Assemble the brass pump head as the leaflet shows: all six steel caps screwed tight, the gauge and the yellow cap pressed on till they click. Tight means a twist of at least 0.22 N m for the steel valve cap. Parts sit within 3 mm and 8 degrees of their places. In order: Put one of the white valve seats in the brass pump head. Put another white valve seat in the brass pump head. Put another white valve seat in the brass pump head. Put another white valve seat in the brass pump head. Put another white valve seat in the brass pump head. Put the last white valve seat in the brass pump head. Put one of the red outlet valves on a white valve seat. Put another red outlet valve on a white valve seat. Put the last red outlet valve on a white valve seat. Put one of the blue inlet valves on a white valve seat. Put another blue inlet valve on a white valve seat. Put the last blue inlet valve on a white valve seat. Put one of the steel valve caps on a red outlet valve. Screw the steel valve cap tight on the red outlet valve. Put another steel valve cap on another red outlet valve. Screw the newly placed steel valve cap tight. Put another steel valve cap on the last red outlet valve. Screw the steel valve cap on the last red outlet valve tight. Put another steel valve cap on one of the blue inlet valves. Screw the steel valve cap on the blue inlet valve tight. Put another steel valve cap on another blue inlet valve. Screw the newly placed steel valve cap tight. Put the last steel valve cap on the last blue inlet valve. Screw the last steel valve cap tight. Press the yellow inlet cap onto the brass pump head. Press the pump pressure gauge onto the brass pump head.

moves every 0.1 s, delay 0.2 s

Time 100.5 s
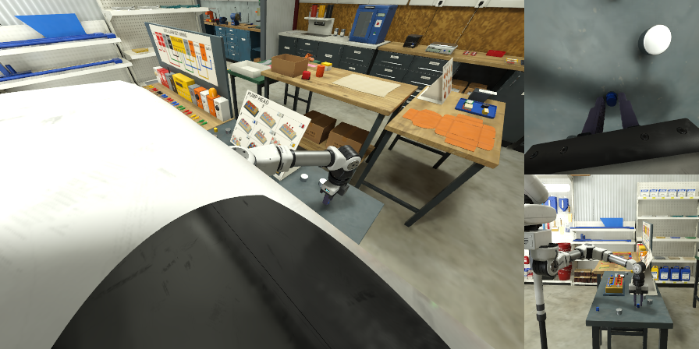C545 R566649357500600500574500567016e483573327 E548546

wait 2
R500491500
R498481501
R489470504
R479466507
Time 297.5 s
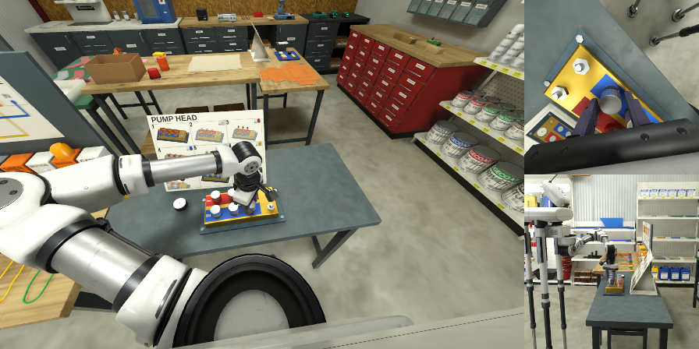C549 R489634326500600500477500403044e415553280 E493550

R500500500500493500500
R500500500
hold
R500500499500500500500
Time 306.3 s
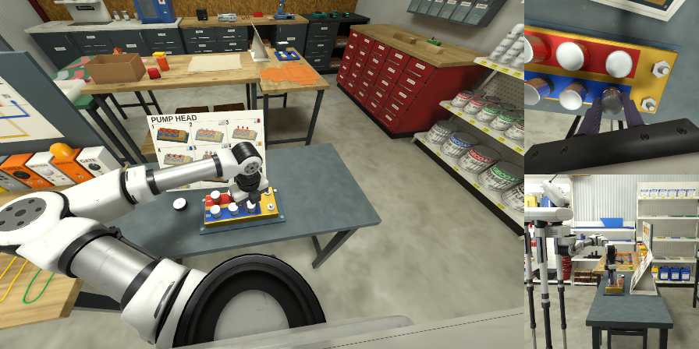C549 R489634326500600500588500548033e412566280 E493550

R499500499500511500500
R499500499500509501500
R499500499500506501500
R499500499500504500500
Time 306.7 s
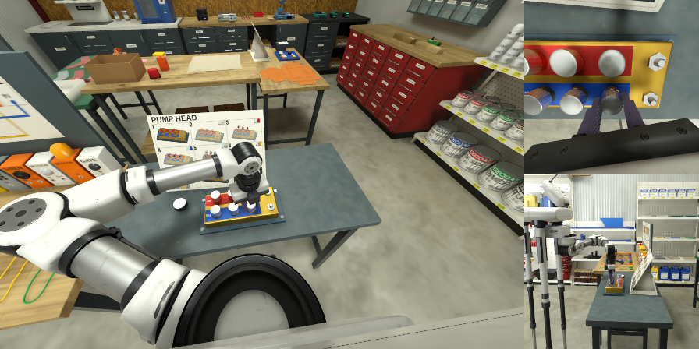C549 R489634326500600500594500535033e412567280 E493550

R499500499500504500500
R499500499500505500500
R499500500500505500500
R499500500500505500500
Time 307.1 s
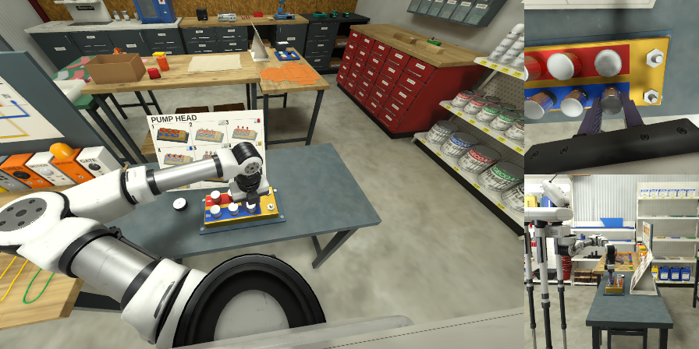C549 R489634326500600500595500530033e412567280 E493550

R499499499500505500500
R499499499500505500500
R499499499500505500500
R499499500500505500500
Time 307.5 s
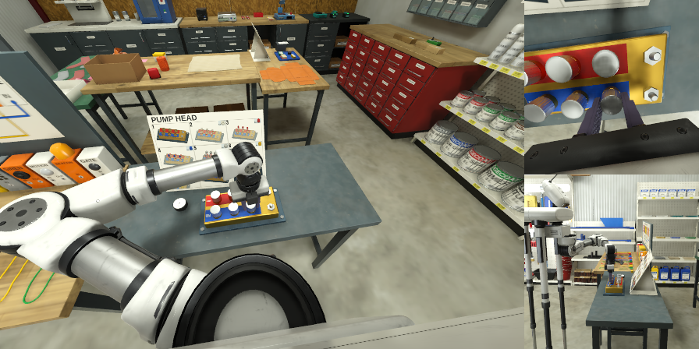C549 R489634326500600500597500525033e412567280 E493550

R499499500500505500500
R499499500500505500500
R499499499500505500500
R500500500500500500500
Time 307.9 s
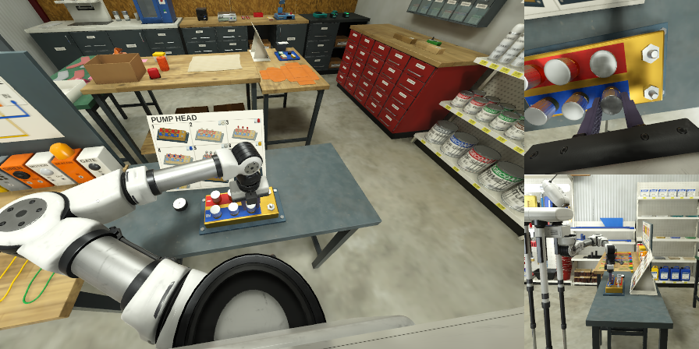C549 R489634326500600500598500520033e412567280 E493550

hold
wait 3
R500500500500501500500
R500500500500504500500
R500500500500506500500
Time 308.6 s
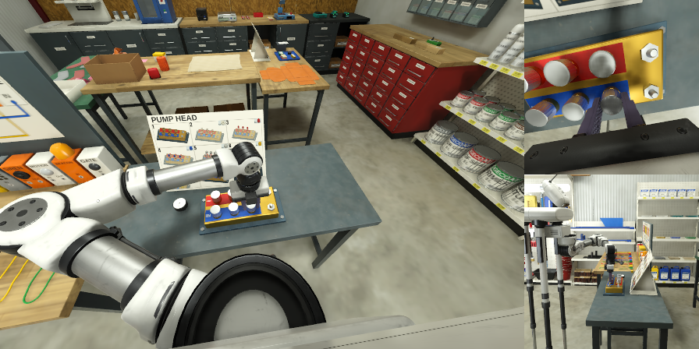C549 R489634326500600500598500519033e412567280 E493550

R500500500500507500500
R500500500500498500500
hold
hold
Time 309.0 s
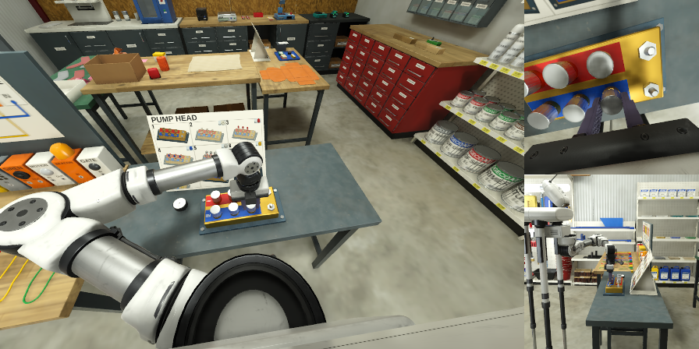C549 R489634326500600499599500516033e412567280 E493550

R500500500500499500500
hold
R500500500500499500514
hold
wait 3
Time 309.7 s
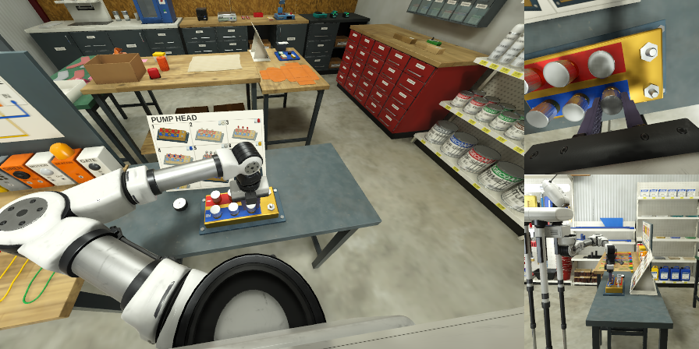C549 R489634326500600499598500517032e412567280 E493550

hold
R500497500500500500492
R500489500
R496480501500498500500
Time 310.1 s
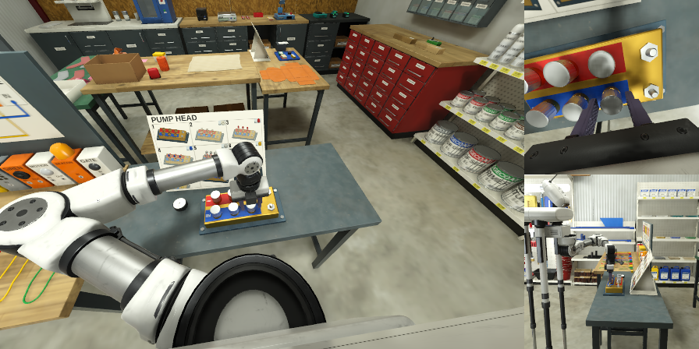C549 R489634326500600499598500518046e412566280 E493550

R486472502500493500500
R474472504500489500500
R460482506500486500500
R450493508500485500500
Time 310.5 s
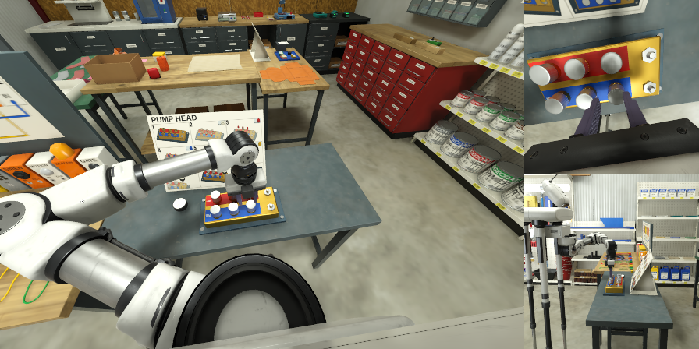C549 R483623327500600500596500527038e411561274 E493550

R446502509500485500500
R446506509500485500500
R446508509500485500500
R446507508500485500500
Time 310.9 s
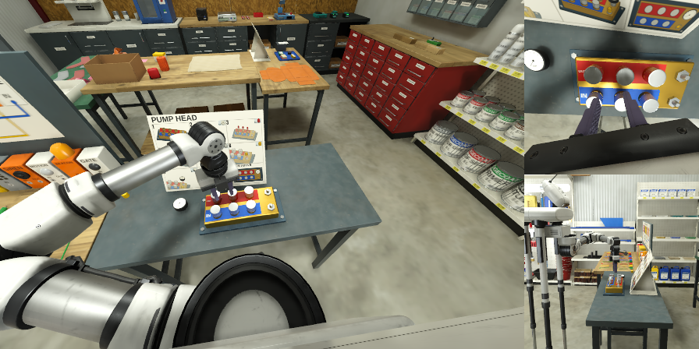C549 R462623331501600500588500547038e408563259 E493550

R446507508500485501500
R446507509500485501500
R446508509500485501500
R446507509500485501500
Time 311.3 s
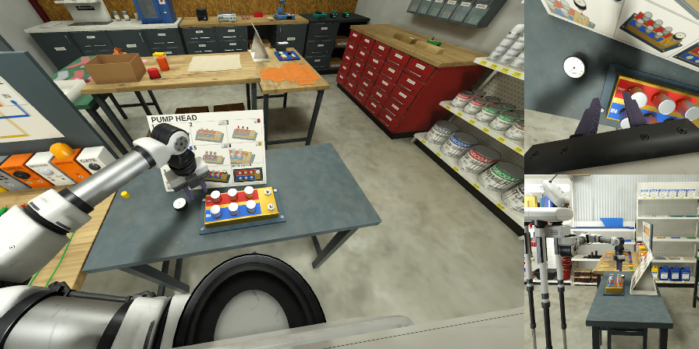C549 R439626335501600500576500566038e407565251 E493550

R446507509500485500500
R447507509501485500500
R447507509501485501500
R447507509500485501500
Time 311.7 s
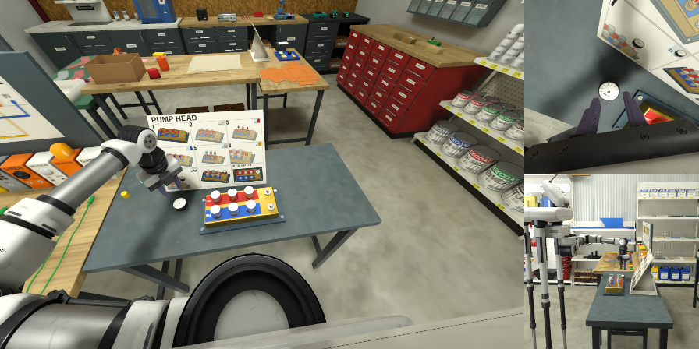C549 R416629339501600500559500581038e407567249 E493550

R446507509500485501500
R447507509500485501500
R447507509501485501500
R447507510501485501500
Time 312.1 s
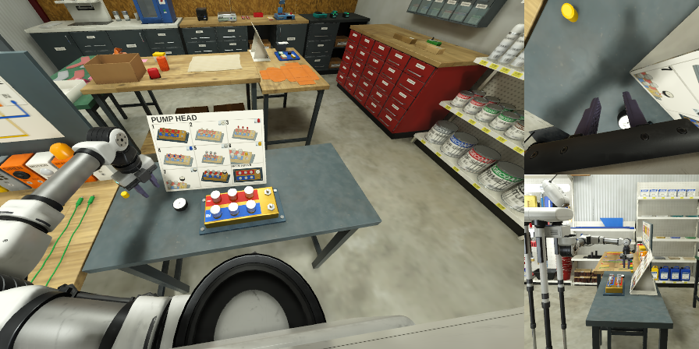C549 R393632342501600499540500592038e407569253 E493550

R447507510501485501500
R449507509500486500500
R454508508500487500500
R463509508500490501500
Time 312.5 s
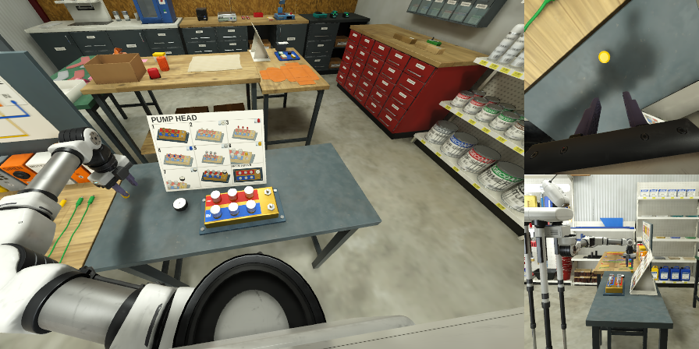C549 R371635346501600500519500598038e408572264 E493550

R476511506501494501500
R488510504501497501500
R496506502
hold
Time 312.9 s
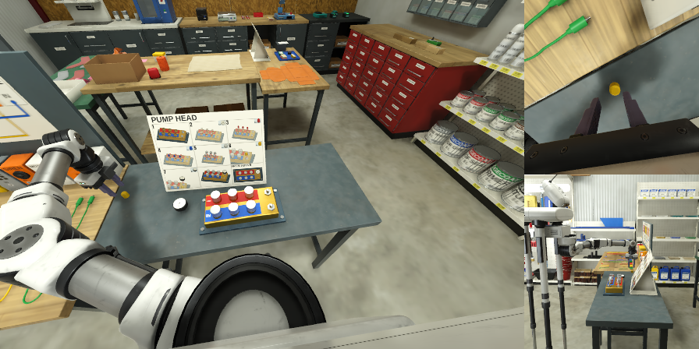C549 R359640348501600500508500600038e410576273 E493550

hold
hold
hold
R501503502
R502508504
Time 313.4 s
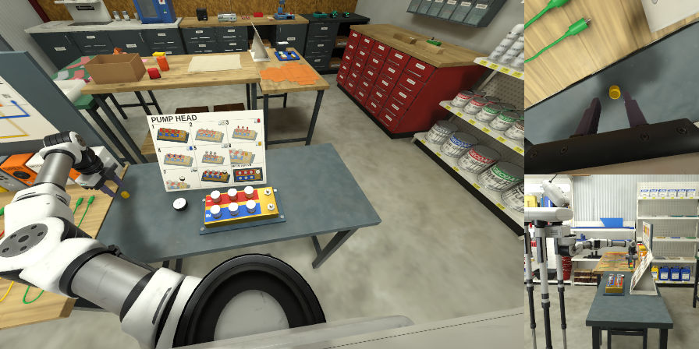C549 R359640348500600500508500600038e410576273 E493550

R502513505
R501515503
R501516501
R500514500
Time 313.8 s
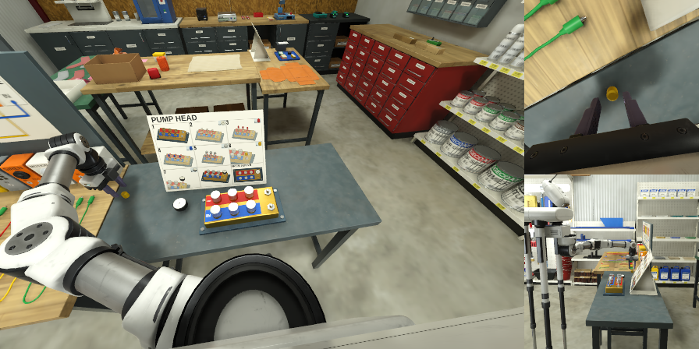C549 R360644350500600500508500600038e410578275 E493550

R500510500
R500507500
R500504500
hold
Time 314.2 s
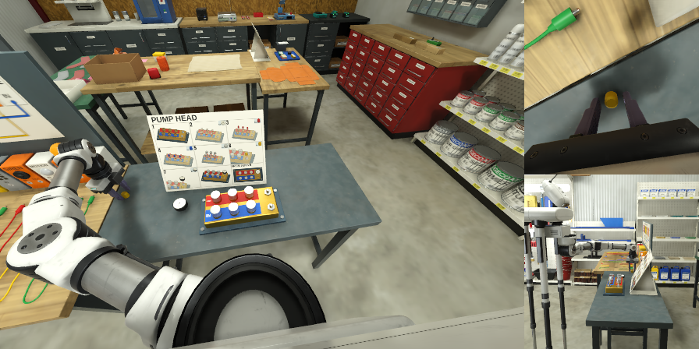C549 R360649350500600500508500600038e410580275 E493550

hold
R500500500500500500474
hold
hold
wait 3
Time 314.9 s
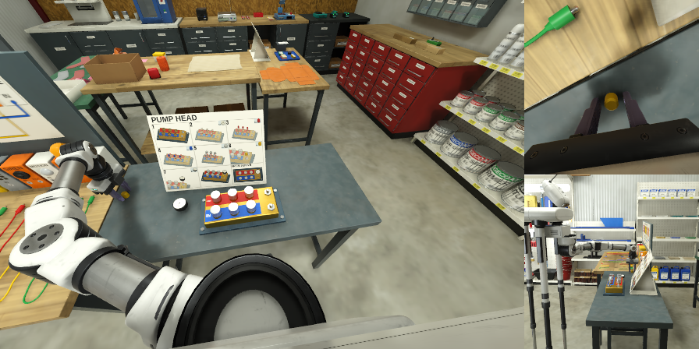C549 R360650350500600500508500600033e410581275 E493550

hold
hold
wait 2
R500492500
R502482500
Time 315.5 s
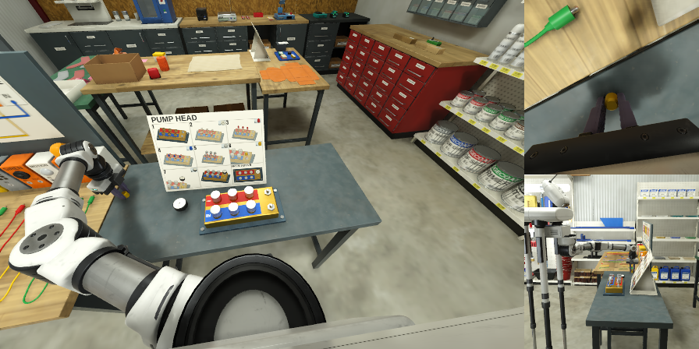C549 R360650350500600500508500600021e410581275 E493550

R506470499
R513463498
R526462496
R538467495
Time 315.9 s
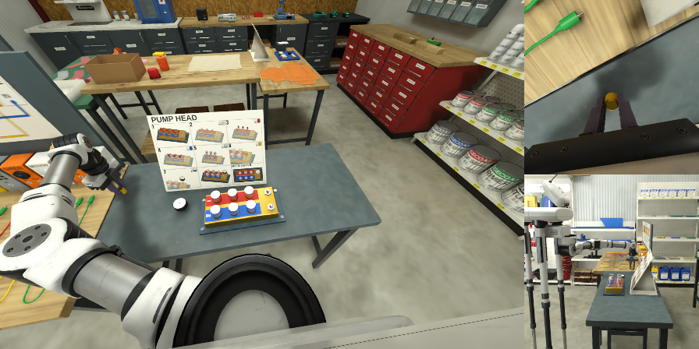C549 R363639349500600500508500600021e409575272 E493550

R547476493
R552484492e496491475
R554491492
R554495492
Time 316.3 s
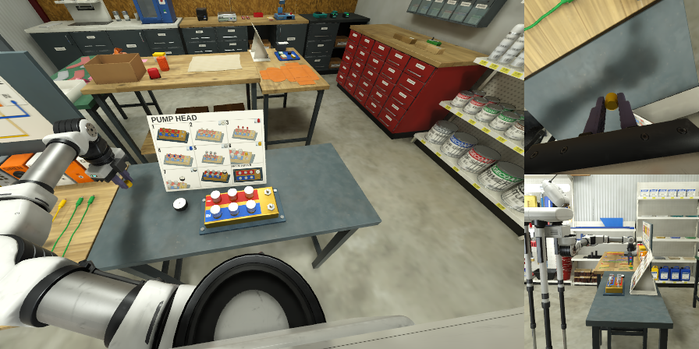C549 R381628347499600501508500600021e407568260 E493550

R555496493
R555496493
R555497493
R555498492
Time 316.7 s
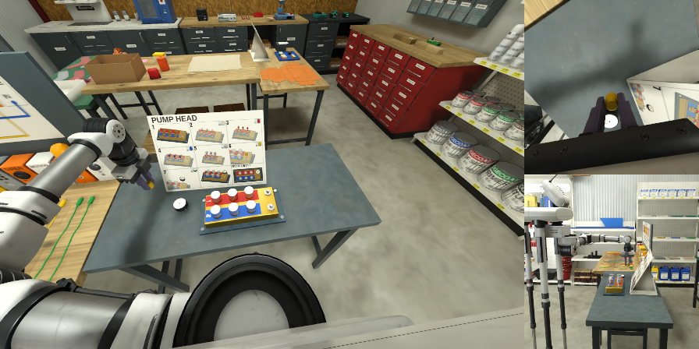C549 R404626343499600501508499600021e407565252 E493550

R556497492
R556496493
R555497493
R555497493
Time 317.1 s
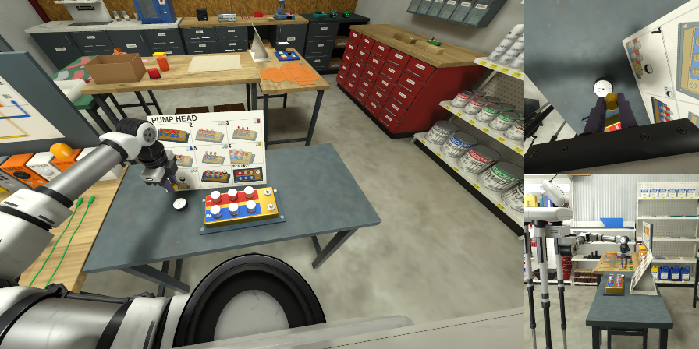C549 R427624340499600500508500600021e407563251 E493550

R555497493
R555496493
R555496492
R555497492
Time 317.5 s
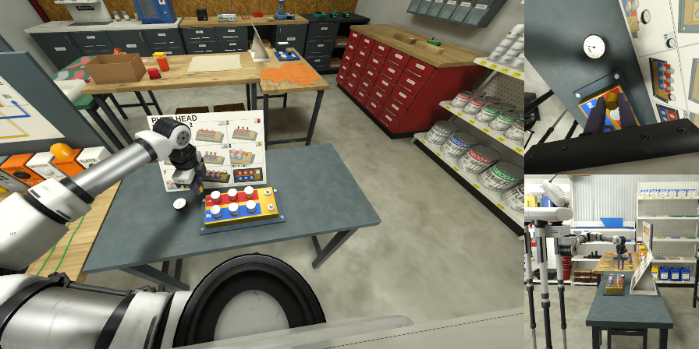C549 R450623336499600501508500600021e408560257 E493550

R555497492
R555496493
R555496493
R555497492
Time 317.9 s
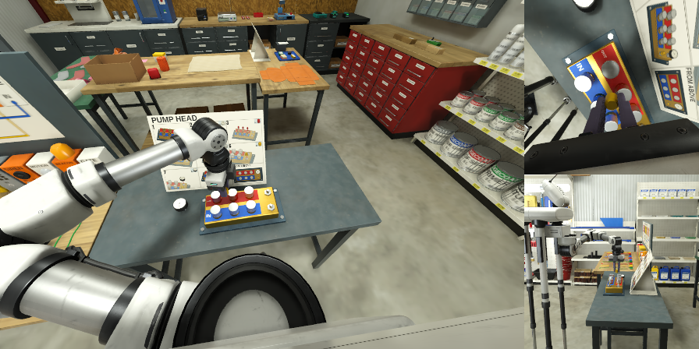C549 R474621333499600501508500600021e411556269 E493550

R555498492
R553500492
R546509493
R535518495
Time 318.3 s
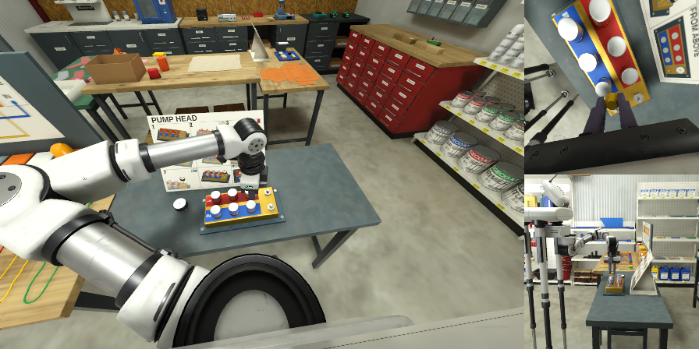C549 R497620330499600500508500600021e418552287 E493550

R520521497
R508518499500500499500
R502510500
hold
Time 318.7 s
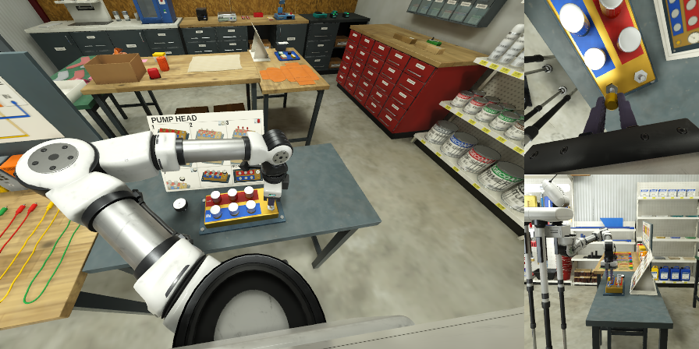C549 R506628328499600500508500600021e423554297 E493550

hold
R499501500
R499503501
R499504501
R499505500
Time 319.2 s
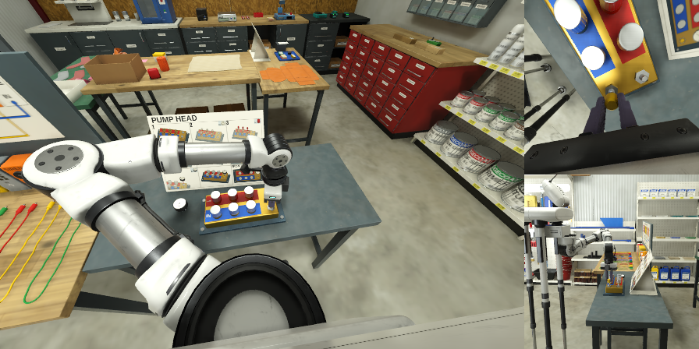C549 R507629328500600500508500600021e423555297 E493550

R499505500
R499505500
R500505500
R500505500
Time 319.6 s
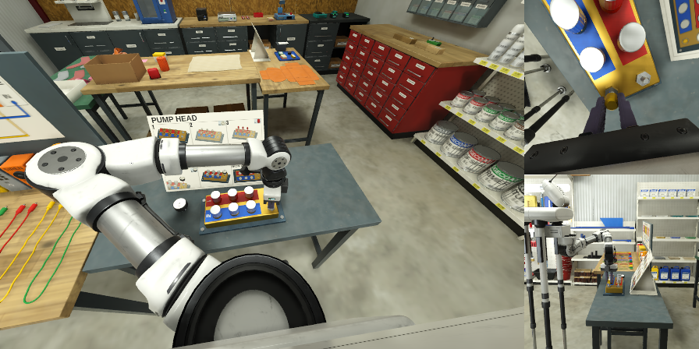C549 R506631328500600500508500600021e423556297 E493550

R500505500
R500505500
R500505500
R500504500
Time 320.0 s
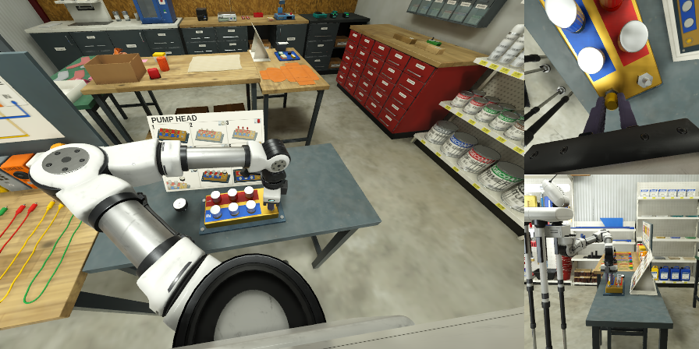C549 R506634328500600500508500600021e423557297 E493550

R500504500
R500503500
R500503500
R500504500
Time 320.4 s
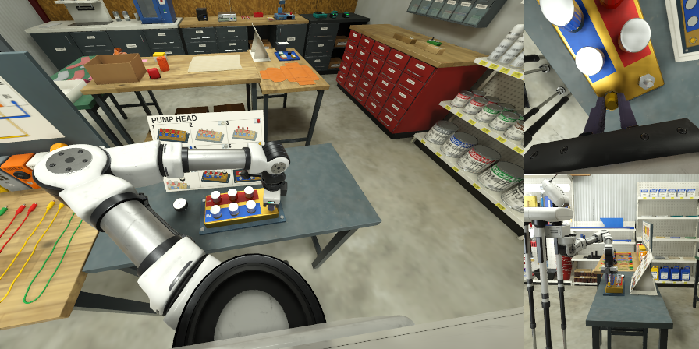C549 R506635328500600500508500600021e423557298 E493550

R500505500
R500506500
R499507501
R500500500
hold
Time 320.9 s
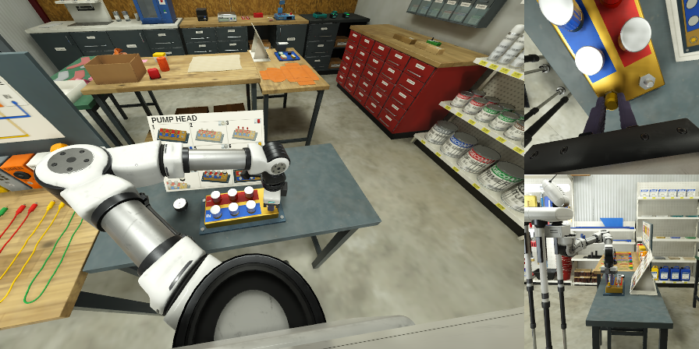C549 R506635328500600500508500600021e423558298 E493550

hold
hold
hold
hold
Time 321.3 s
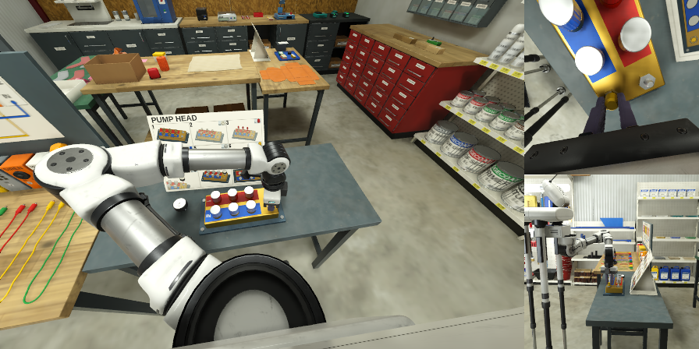C549 R506635328500600500508500600021e423557298 E493550

R499499501
hold
R499498501
hold
hold
R500500500
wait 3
R500500500500500500514
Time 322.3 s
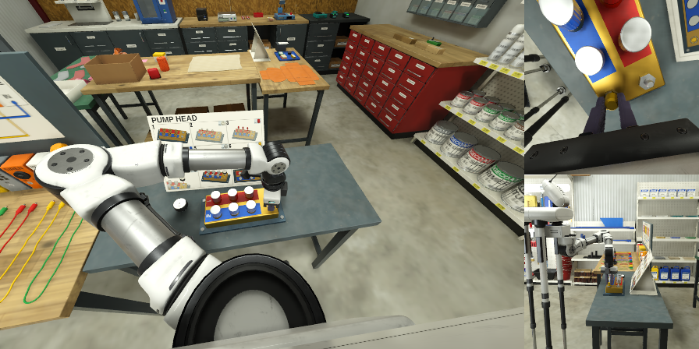C549 R506635328500600500508500600021e423557298 E493550

hold
hold
hold
hold
hold
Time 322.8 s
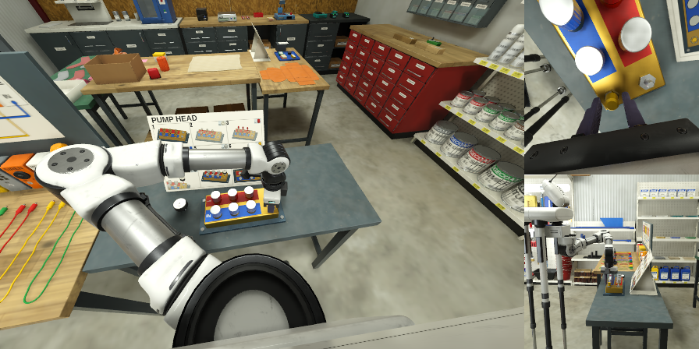C549 R506635328500600500508500600035e423557298 E493550

R499496500500500500533
R499488500
R493480501
R481477502
R466480503
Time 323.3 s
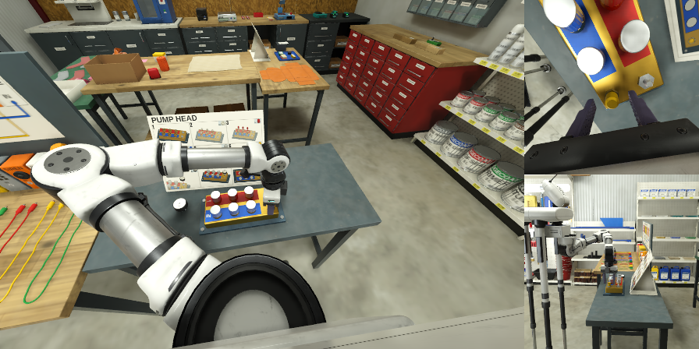C549 R506632328500600500508500600068e423555296 E493550

R454489504
R447497505
R444501504
R444501504
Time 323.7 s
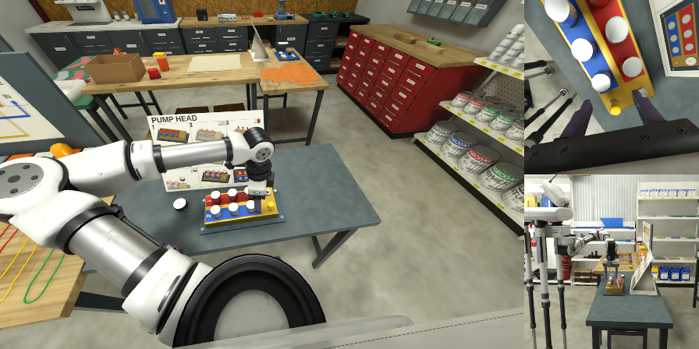C549 R490625330500600500508500600068e414554279 E493550

R444501505
R444502505
R445502504
R445502504
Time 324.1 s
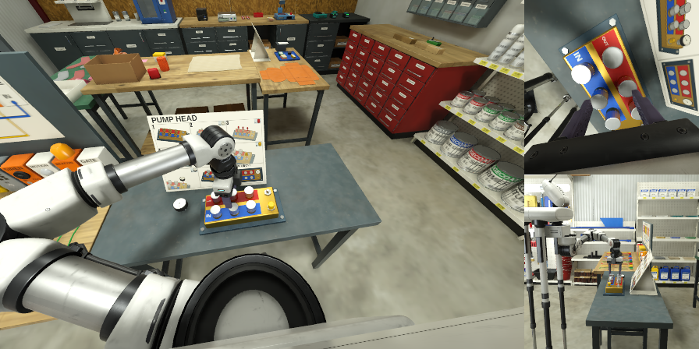C549 R467626332501600500508500600068e409557261 E493550

R445501505
R445501505
R445503504
R448508504
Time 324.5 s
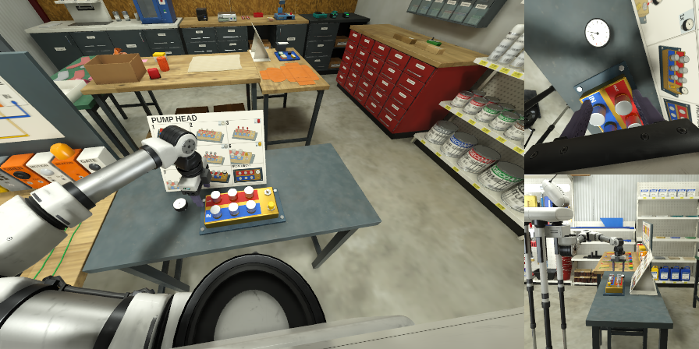C549 R443626334501600499508500600068e408560250 E493550

R457516503
R470522503
R485522502
R495516501
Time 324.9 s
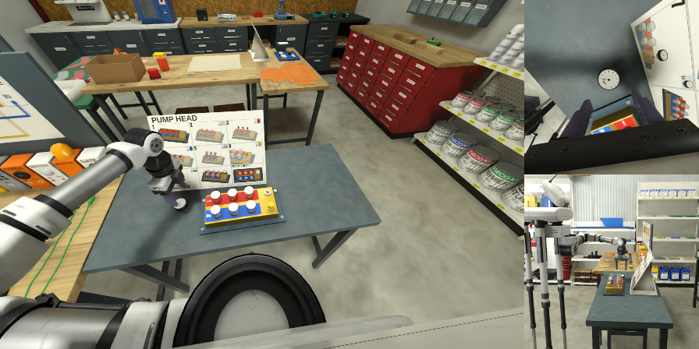C549 R424631335501600499508501600068e407564247 E493550

R499508500
hold
R501500500
hold
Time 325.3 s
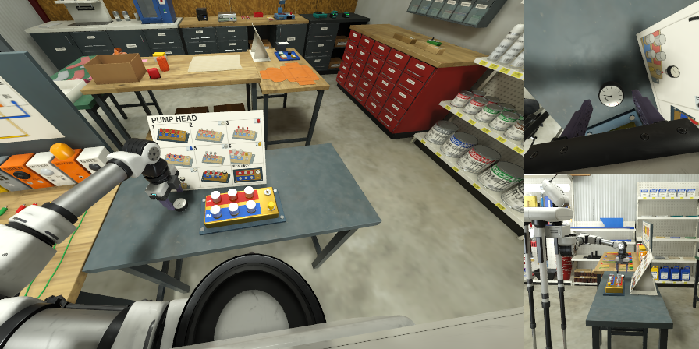C549 R421637336500600500508500600068e407566247 E493550

hold
R502504499
R503509499
R502514499
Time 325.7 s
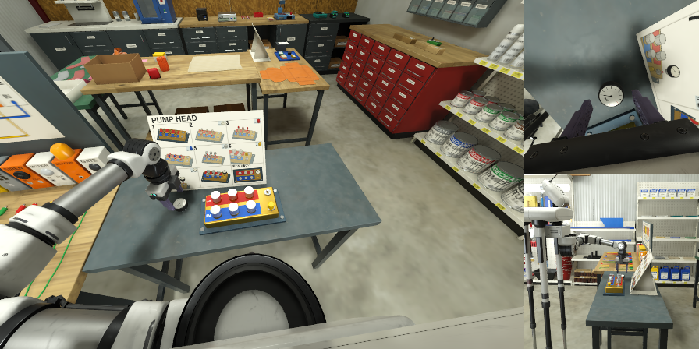C549 R421637335500600500508500600068e407567247 E493550

R501516499
R501515500
R501513500
R500511500
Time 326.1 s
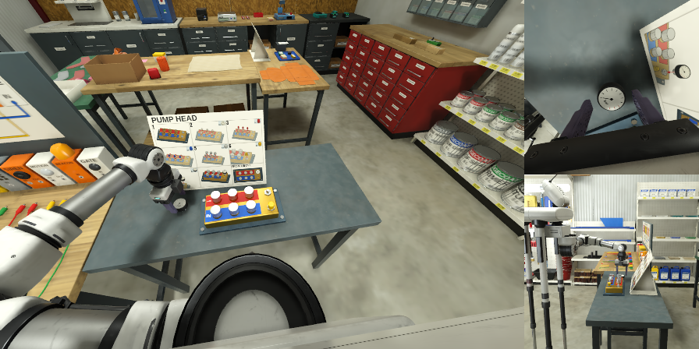C549 R422643335500600500508500600068e406569248 E493550

R500508500
hold
hold
R500500500500500500470
